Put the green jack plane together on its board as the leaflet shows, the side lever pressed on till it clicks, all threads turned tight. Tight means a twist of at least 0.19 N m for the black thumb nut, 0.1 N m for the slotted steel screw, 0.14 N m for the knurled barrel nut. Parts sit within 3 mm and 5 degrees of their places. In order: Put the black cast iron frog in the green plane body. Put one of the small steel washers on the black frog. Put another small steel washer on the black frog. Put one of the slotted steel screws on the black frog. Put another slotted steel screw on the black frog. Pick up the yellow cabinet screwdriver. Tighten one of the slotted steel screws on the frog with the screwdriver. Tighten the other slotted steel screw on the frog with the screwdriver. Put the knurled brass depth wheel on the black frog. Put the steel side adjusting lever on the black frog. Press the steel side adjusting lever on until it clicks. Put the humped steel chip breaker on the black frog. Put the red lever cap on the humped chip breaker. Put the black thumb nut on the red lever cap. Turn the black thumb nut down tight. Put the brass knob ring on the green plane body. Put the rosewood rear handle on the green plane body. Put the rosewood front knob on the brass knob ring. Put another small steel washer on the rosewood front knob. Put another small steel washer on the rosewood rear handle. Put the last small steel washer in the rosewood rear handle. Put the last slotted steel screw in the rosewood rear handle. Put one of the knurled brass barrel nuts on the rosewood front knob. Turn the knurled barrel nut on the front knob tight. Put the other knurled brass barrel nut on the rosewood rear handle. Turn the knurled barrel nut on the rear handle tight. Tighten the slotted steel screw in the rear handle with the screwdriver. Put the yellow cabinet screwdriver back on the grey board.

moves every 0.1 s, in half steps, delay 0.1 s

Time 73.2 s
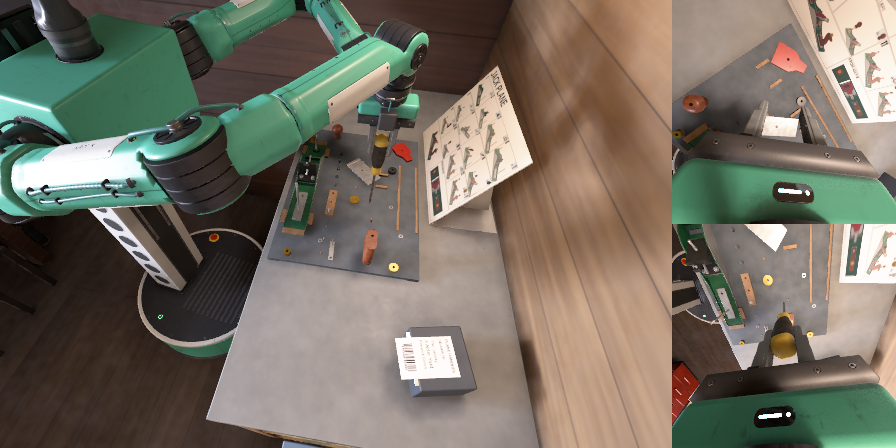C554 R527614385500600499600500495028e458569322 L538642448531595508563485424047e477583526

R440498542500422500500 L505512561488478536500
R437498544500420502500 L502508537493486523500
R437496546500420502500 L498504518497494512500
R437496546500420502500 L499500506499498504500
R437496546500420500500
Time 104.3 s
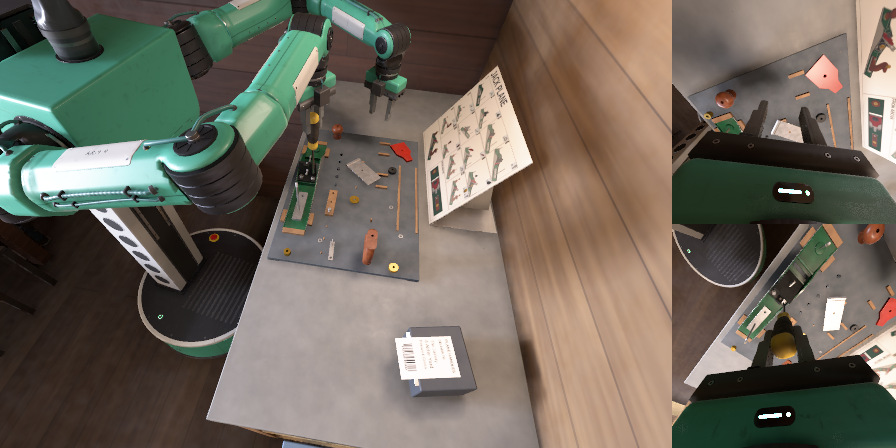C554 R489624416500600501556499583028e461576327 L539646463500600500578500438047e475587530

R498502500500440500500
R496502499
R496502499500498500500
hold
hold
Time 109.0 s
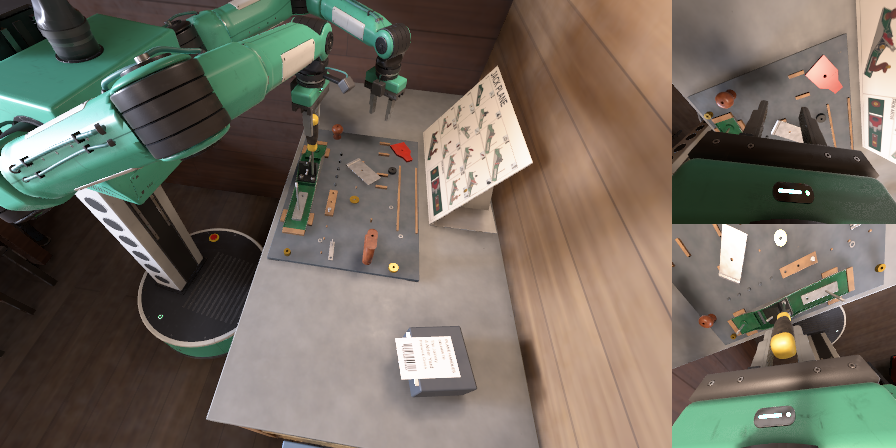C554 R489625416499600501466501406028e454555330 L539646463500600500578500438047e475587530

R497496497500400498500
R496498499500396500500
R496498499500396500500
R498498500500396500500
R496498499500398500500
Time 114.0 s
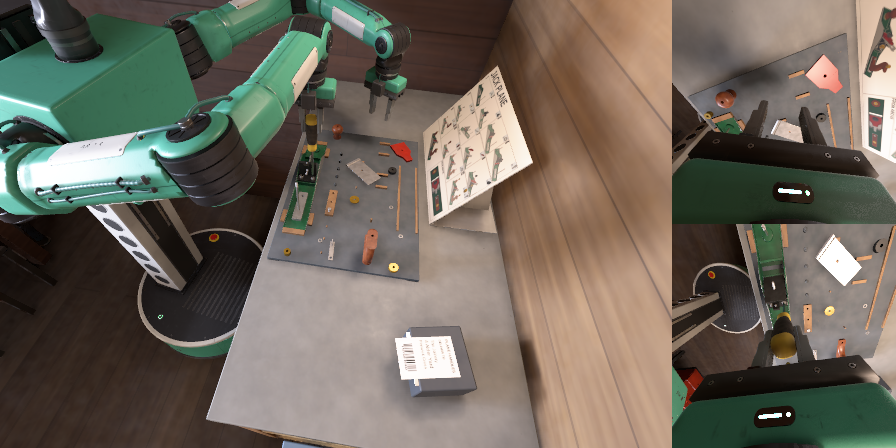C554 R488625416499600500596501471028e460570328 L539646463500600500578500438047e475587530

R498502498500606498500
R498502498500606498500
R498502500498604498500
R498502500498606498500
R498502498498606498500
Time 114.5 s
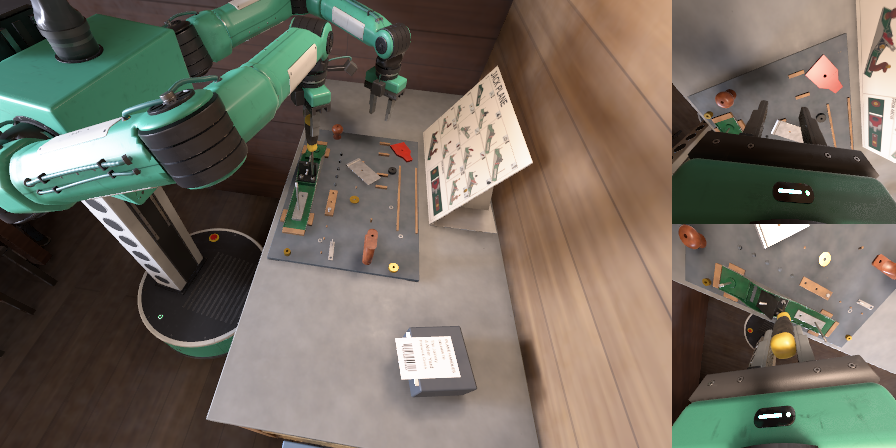C554 R488626416499600500536501407028e458564328 L539646463500600500578500438047e475587530

R498502498498606498500e485464511
R498502498498596498500
R498498498498556498500
R498492498498504498500
R499492496498452498500
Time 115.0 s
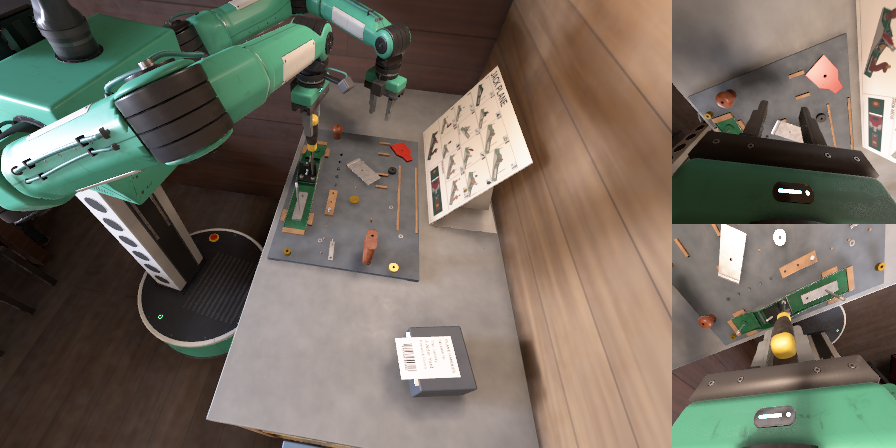C554 R488625416499600501467501406028e454557330 L539646463500600500578500438047e475587530

R497494497498414498500
R496496499500400500500
R496496499500398500500
R496498499500396500500
R496498499500396500500
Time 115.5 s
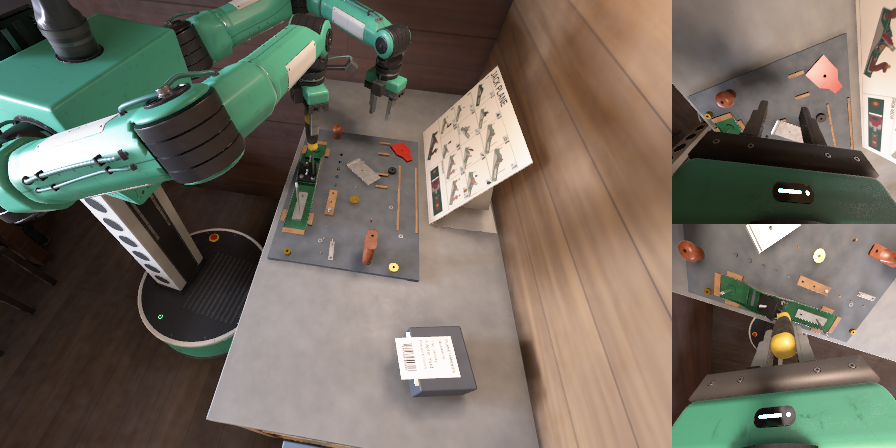C554 R488625416500600500545500411028e457563328 L539646463500600500578500438047e475587530

R498498498500396500500
R498496498500398500500
R498496500500396500500
R498498500500398500500
R496498499500396500500
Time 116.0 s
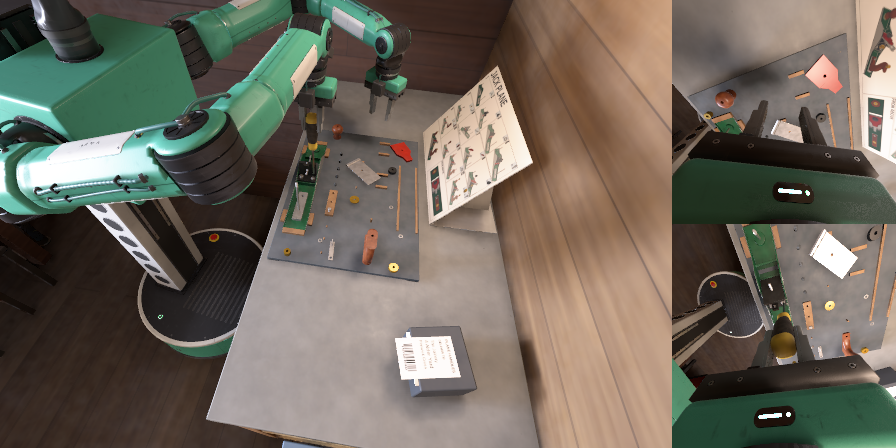C554 R489624416500600500600500498028e460572327 L539646463500600500578500438047e475587530

R498498500500396500500
R498498498500398500500
R498498498500396500500
R496500499500396500500
R496502499500404500500
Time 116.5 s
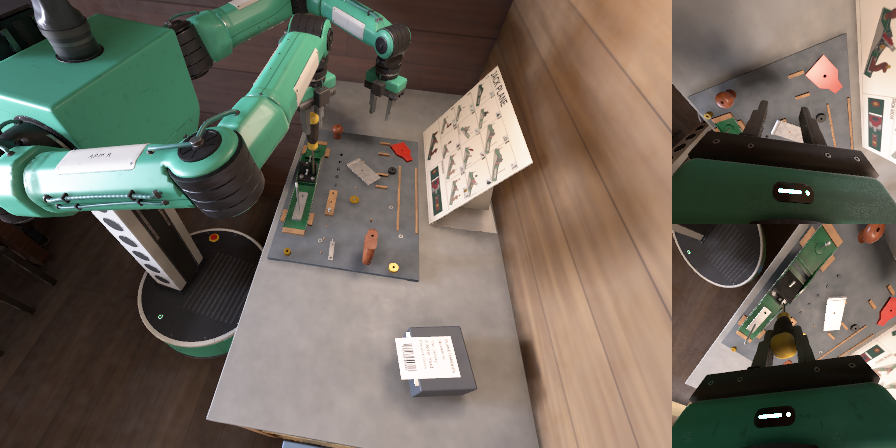C554 R489624416500600501564499577028e461577327 L539646463500600500578500438047e475587530

R496502499500442500500
R497502497500478500500
hold
R498500500
hold
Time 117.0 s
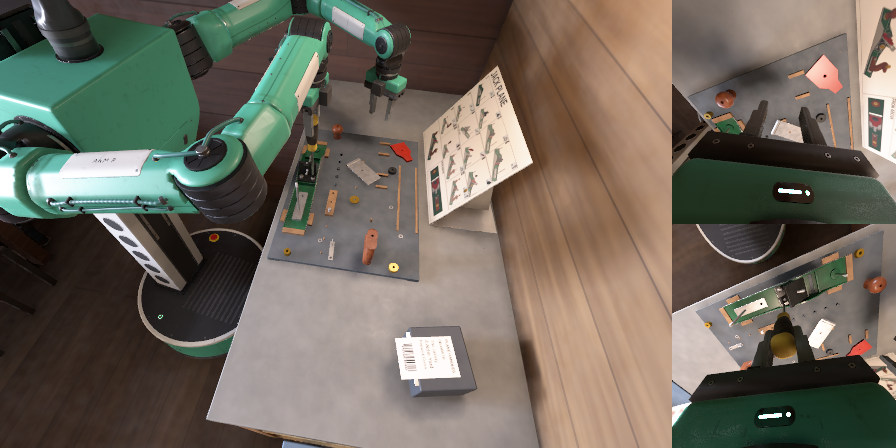C554 R489625416500600501532499595028e462580327 L539646463500600500578500438047e475587530

hold
R497500497500504500500
R497500497500512500500
R497500497500542500500e498490502
R496500499500574500500
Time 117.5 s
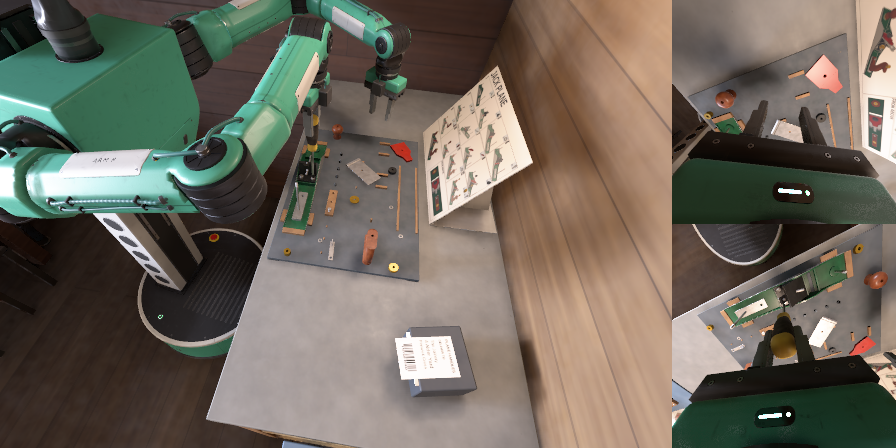C554 R489625416500600501546499589028e462579327 L539646463500600500578500438047e475587530

R496500499500590500500
R496500499500594500500
R496500499500596500500
R496502499500598498500
R496502499500598498500
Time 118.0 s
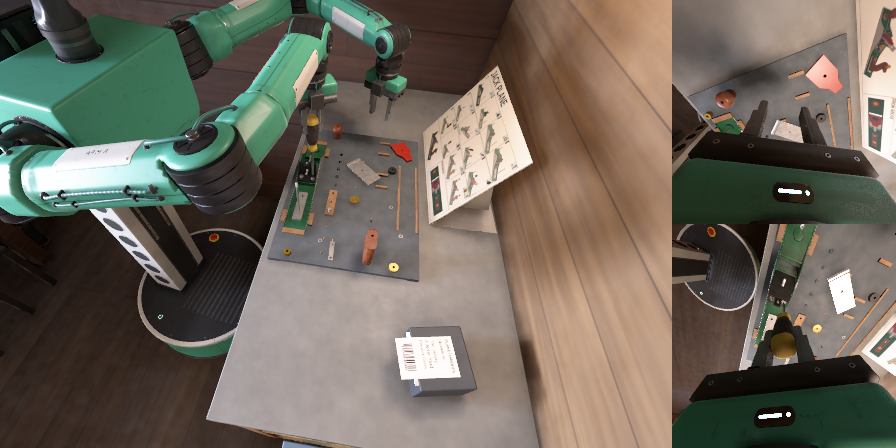C554 R489626416500600500596500528028e461575327 L539646463500600500578500438047e475587530

R498502500500598498500e493476503
R498502500500598498500
R498502500500594498500
R498502498500574498500
R500502498500552498500
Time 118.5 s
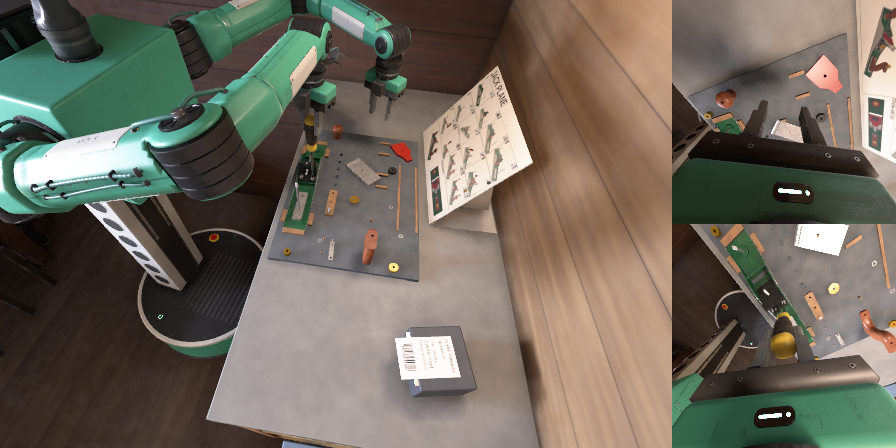C554 R488626416499600500579501438028e459568327 L539646463500600500578500438047e475587530

R498502498500544498500
R498502500500542498500
R498502500500540498500
R498502498498540498500
R498502498498540498500
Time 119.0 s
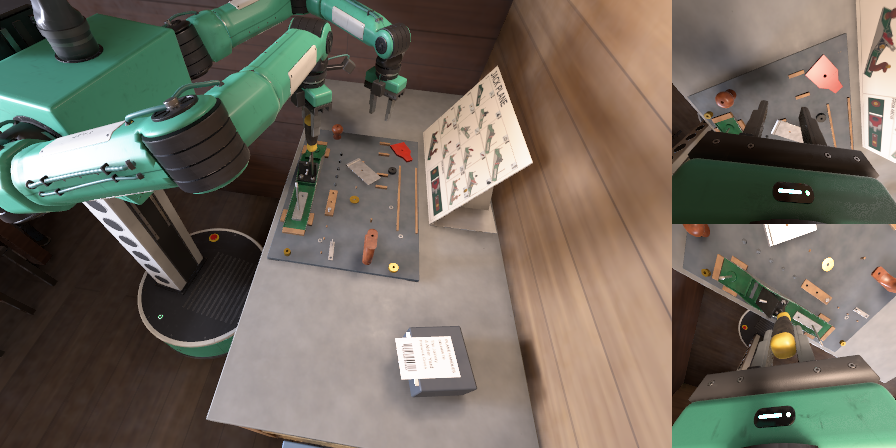C554 R488626416499600500551501414028e458566328 L539646463500600500578500438047e475587530

R500502498500540498500
R500502498500540498500
R498502498498540498500
R498502498498542498500
R498502498498538498500
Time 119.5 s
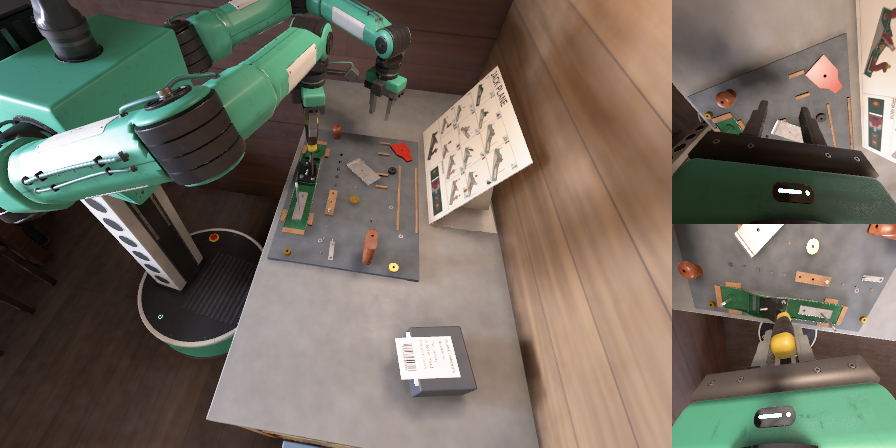C554 R488626416499600501515501401028e457563328 L539646463500600500578500438047e475587530

R498502498498530498500
R498502498498520498500
R500502498498514498500
R500502498498514498500
R498498498500498500500
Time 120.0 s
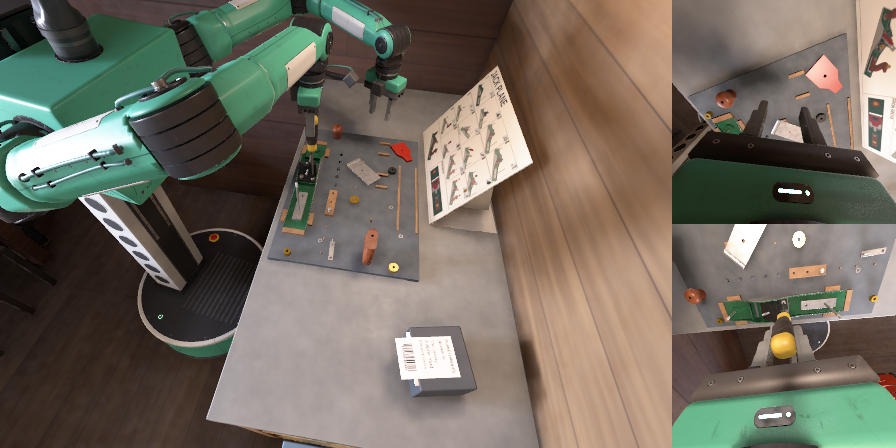C554 R488626416499600501493501400028e456561329 L539646463500600500578500438047e475587530

hold
hold
R496498499
hold
R496498499500502498500
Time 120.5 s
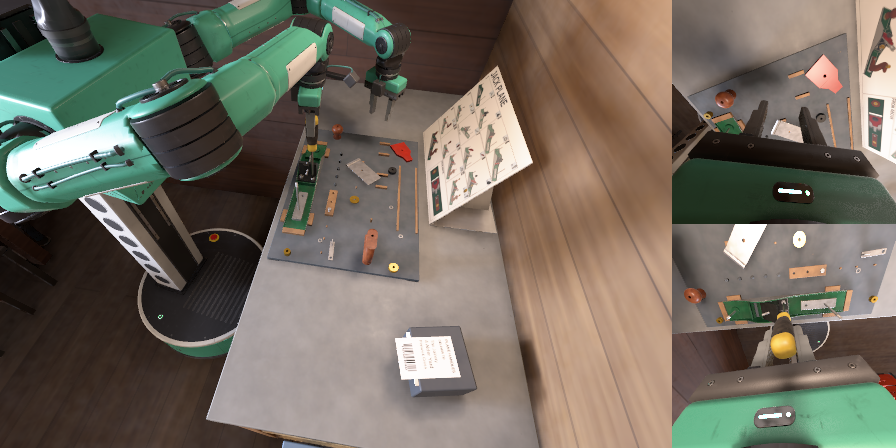C554 R488626416499600501494501400028e456561329 L539646463500600500578500438047e475587530

R494498499500510498500
R492500498499520496500
R494500501498524498500
R496500499500524500500
R497500497500516500500
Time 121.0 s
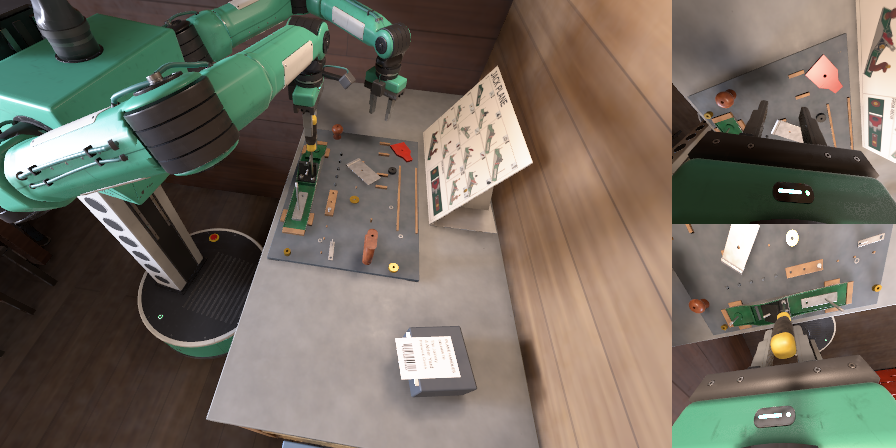C554 R488626416500600500481501402028e456559329 L539646463500600500578500438047e475587530

R497500497
R497498497500498500500
R496496499500492500500
R498490500
R498484500498496500500
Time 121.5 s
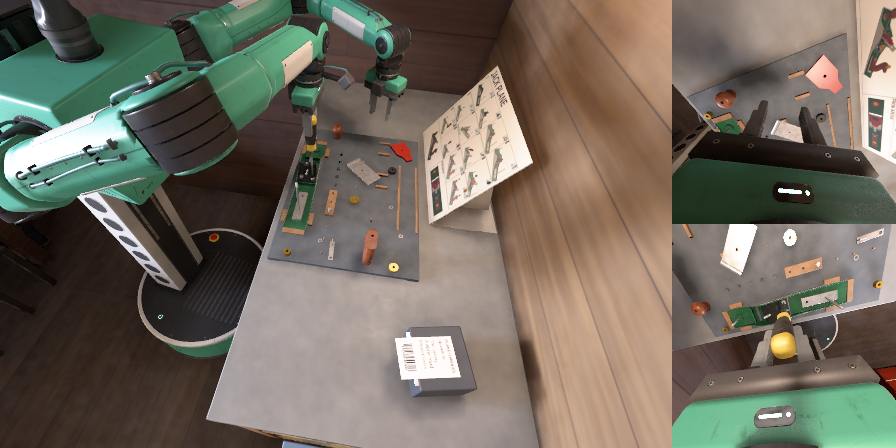C554 R487626416500600501480501402028e455559329 L539646463500600500578500438047e475587530

R496486499
hold
hold
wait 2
R494494489
R491488477500498500500
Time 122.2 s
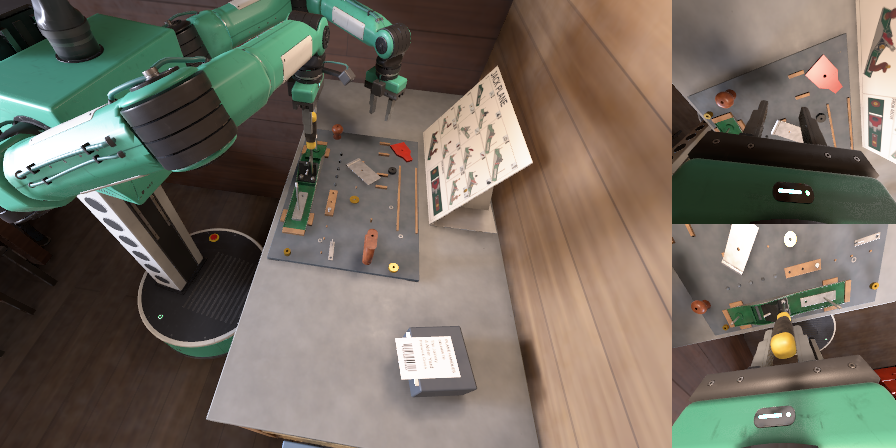C554 R487624416501600500481500402028e455558328 L539646463500600500578500438047e475587530

R487486477500480500500
R483488482500458500500
R484492490500438500500
R484496499500424500500
R483496502500416500500
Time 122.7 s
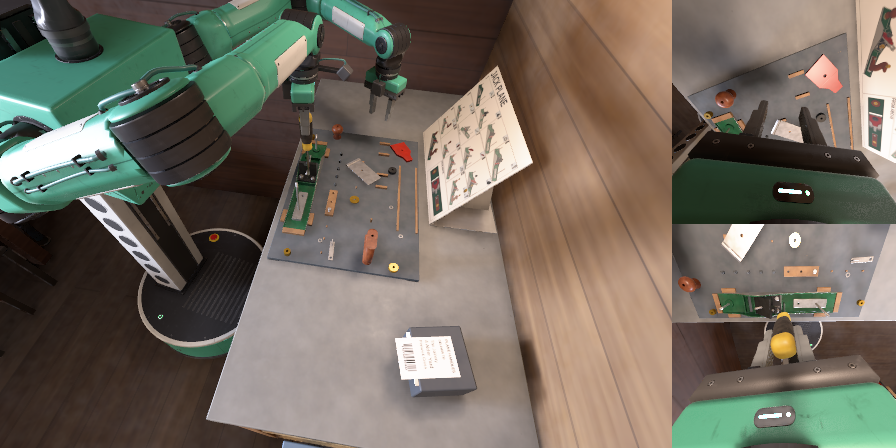C554 R485621412501600500510500400028e455559324 L539646463500600500578500438047e475587530

R483494502500416502500
R484494500500418502500
R484496500502420500500
R486500507502434500500
R491502514500450500500
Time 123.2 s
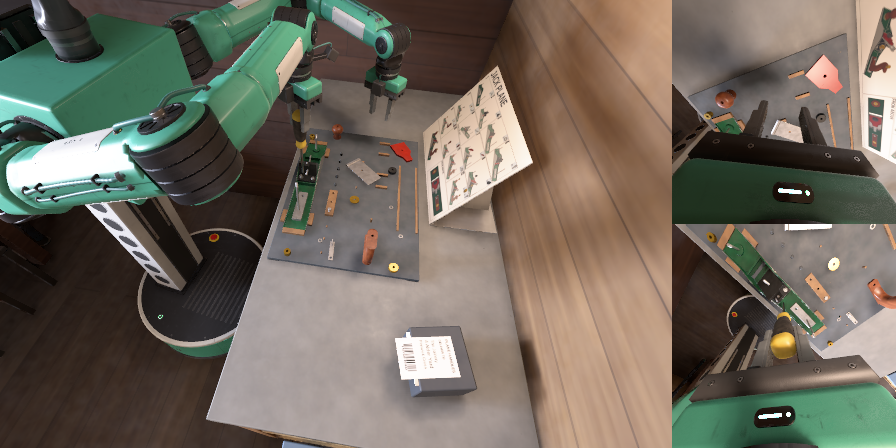C554 R481620413500600501577501437028e457566322 L539646463500600500578500438047e475587530

R493506521500472500500
R495508523
R495504513
hold
hold
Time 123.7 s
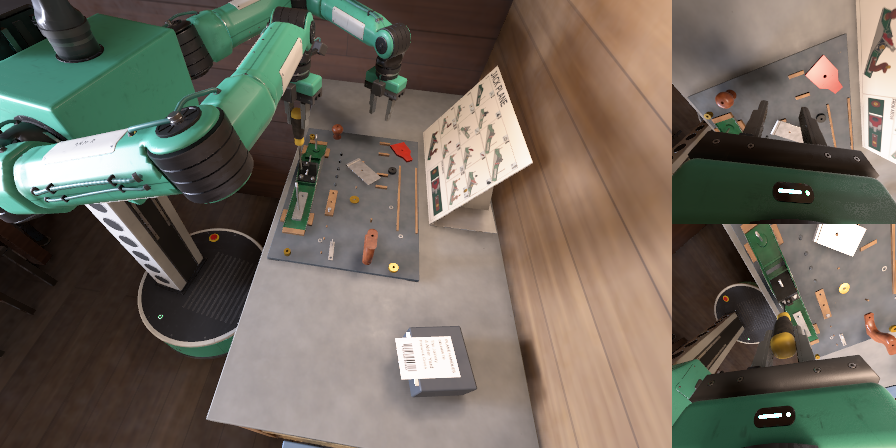C554 R480622417500600501590501457028e459569326 L539646463500600500578500438047e475587530

hold
R498498500
hold
hold
hold
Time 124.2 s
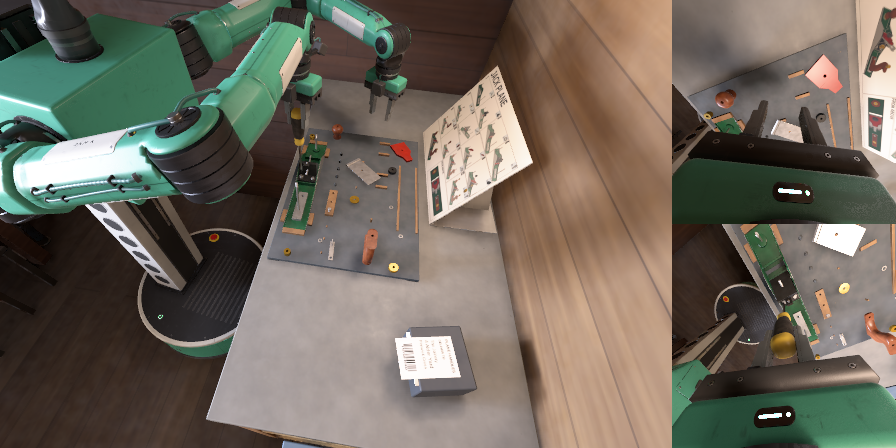C554 R480622417500600501590501457028e459569326 L539646463500600500578500438047e475587530

R497504497
R497508497498498500500
R496508499
R498506500
hold
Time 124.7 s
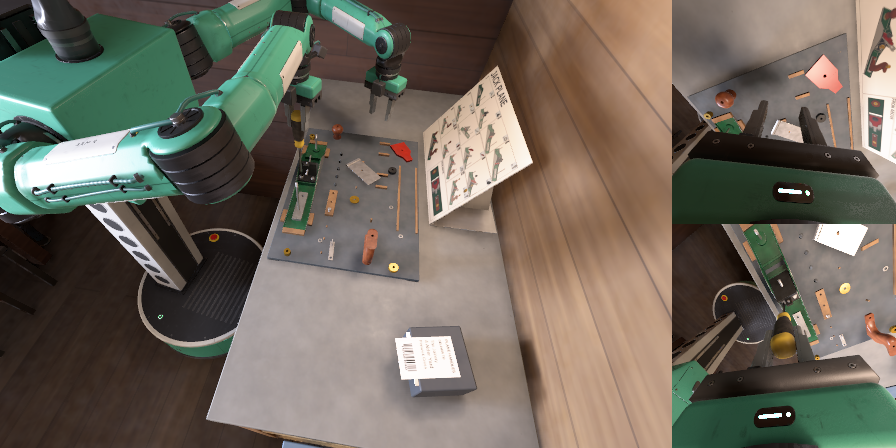C554 R480624417500600500591500458028e459569326 L539646463500600500578500438047e475587530

hold
hold
R496500499500500498500
hold
hold
hold
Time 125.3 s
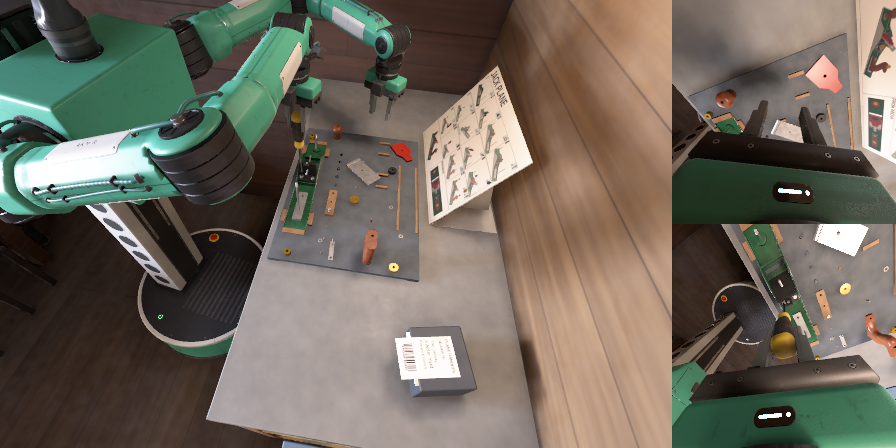C554 R480625417500600500591500458028e459569326 L539646463500600500578500438047e475587530

hold
R497500497500504500500
R497500497500514500500
R497500497500544500500
R496500499500576500500
R496500499500592500500e490470508
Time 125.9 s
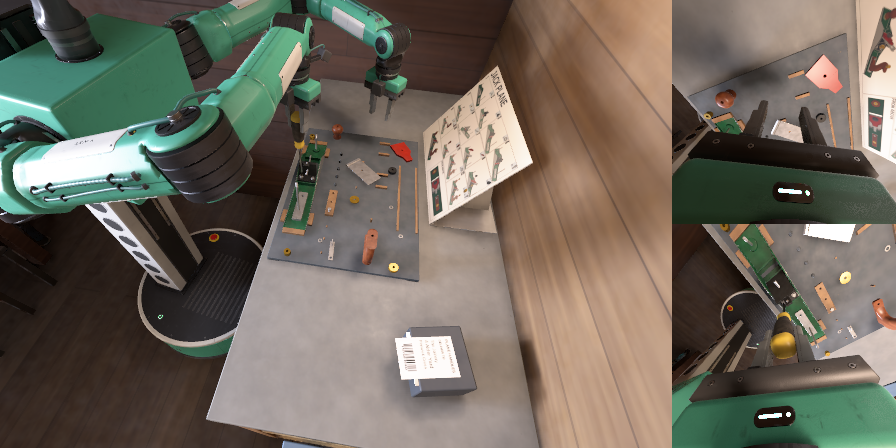C554 R480625417500600501572501431028e458567326 L539646463500600500578500438047e475587530

R496500499500598500500
R496500499500600500500
R498500498500602500500
R498500498500602500500
R498500498498590500500
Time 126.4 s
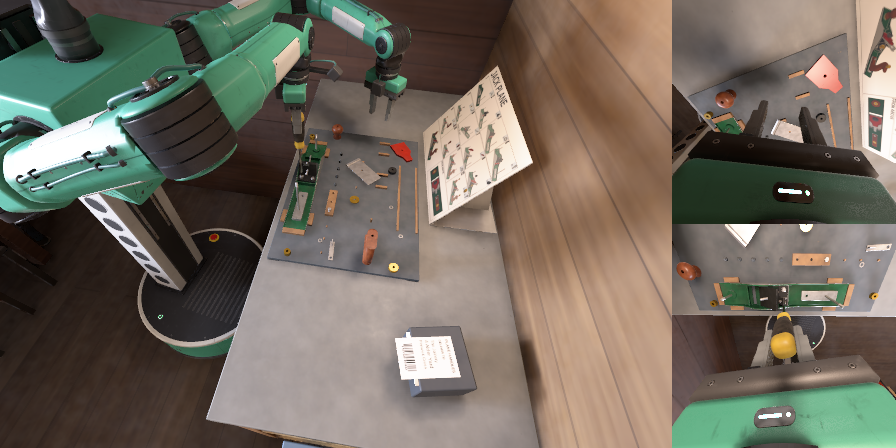C554 R480625417500600501495501400028e455560327 L539646463500600500578500438047e475587530

R498496500498552500500
R497490497498504500500
R497490497498452498500
R497492497498414500500
R497496497500398500500
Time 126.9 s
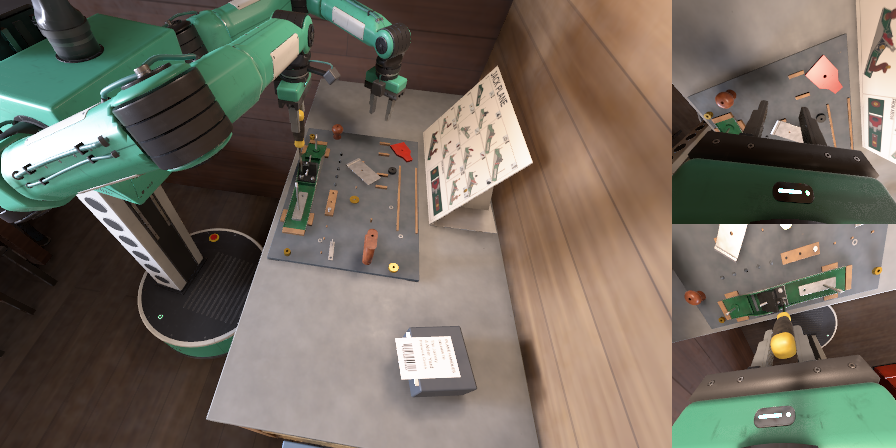C554 R480624417500600500488500401028e454557328 L539646463500600500578500438047e475587530

R498498500500398500500
R498498500500396500500
R496498499500396500500
R496498499500396500500
R496498499500396500500
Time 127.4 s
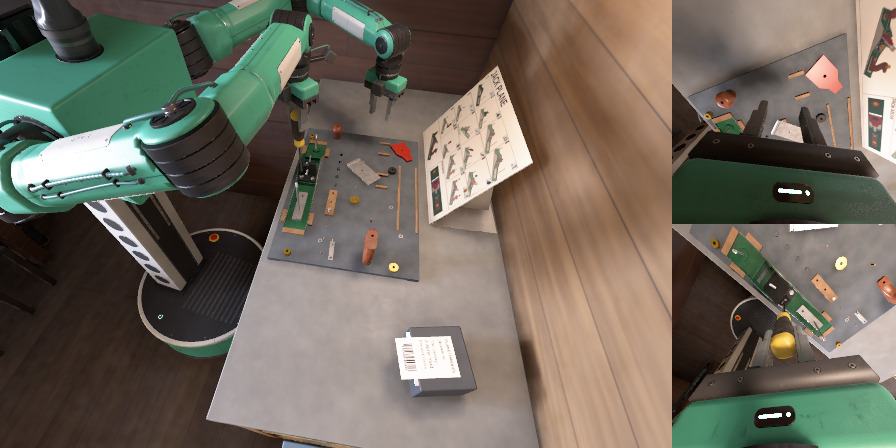C554 R480623417500600500582500443028e459568326 L539646463500600500578500438047e475587530

R498498500500398500500
R498498500500398500500
R498498500500396500500
R496496499500396502500
R496498499500396500500
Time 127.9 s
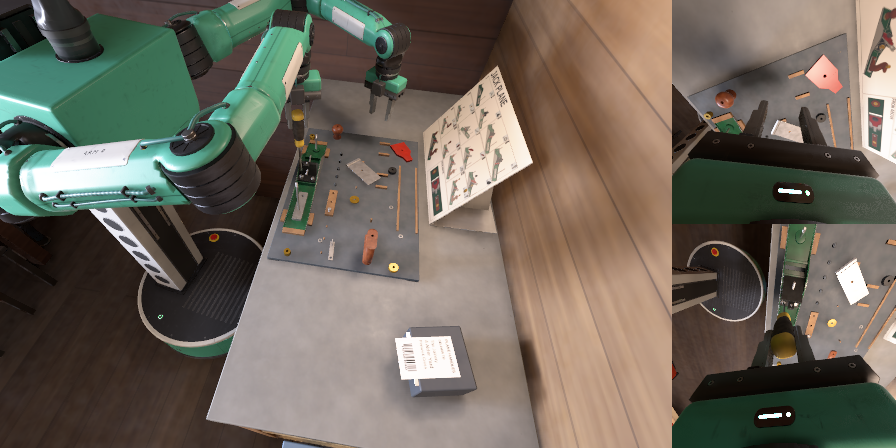C554 R480623417500600500596500528028e461574326 L539646463500600500578500438047e475587530

R498498500500396500500
R498500498500396500500
R497502497500406500500
R496502499500440500500
R498502500500478500500
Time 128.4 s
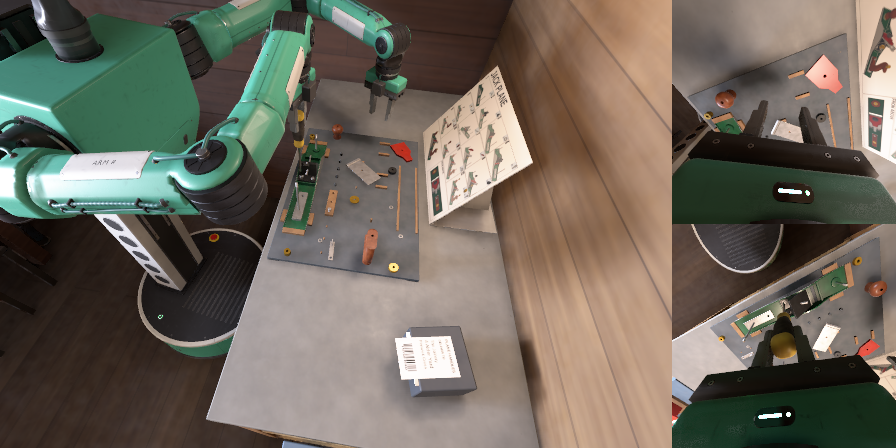C554 R480624417500600500534500594028e462581326 L539646463500600500578500438047e475587530

R498502498
R497500497
hold
hold
R498492500
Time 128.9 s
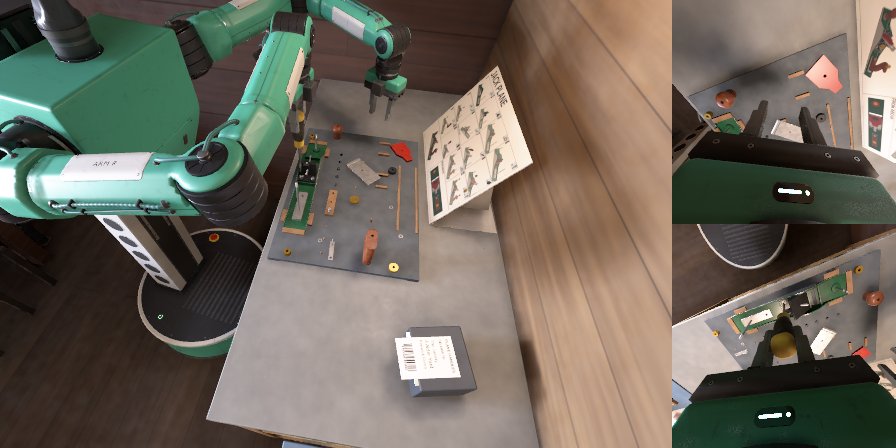C554 R480624417500600501532499595028e462581326 L539646463500600500578500438047e475587530

R496486499
R496488499
hold
hold
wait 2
R499502496
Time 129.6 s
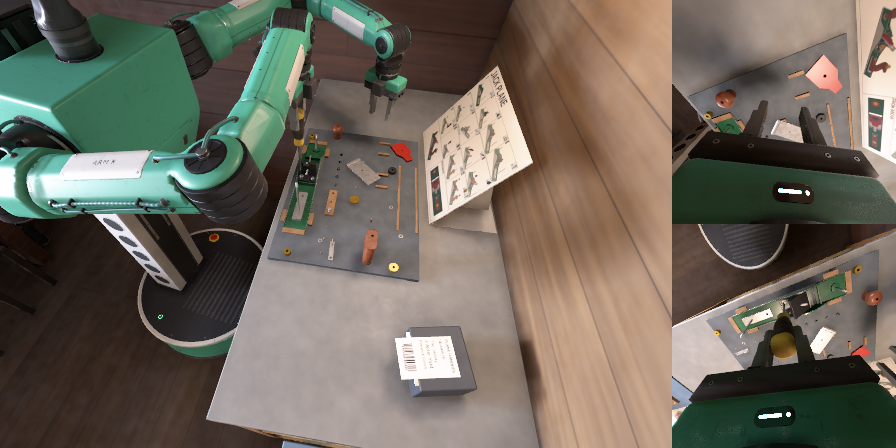C554 R480623417500600500532500595028e462580327 L539646463500600500578500438047e475587530

R501506496
R499508496
R498504498
hold
R496500499
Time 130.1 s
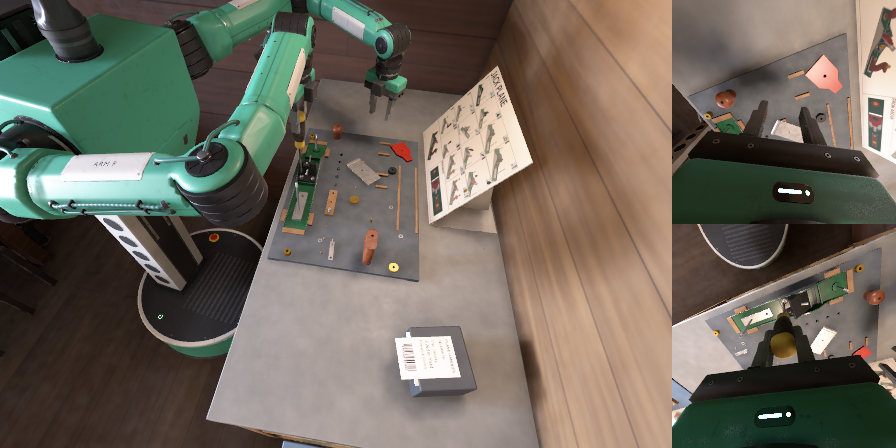C554 R481624417500600500533500595028e462581326 L539646463500600500578500438047e475587530

hold
hold
hold
R497500497502490500500
R497500497502486500500
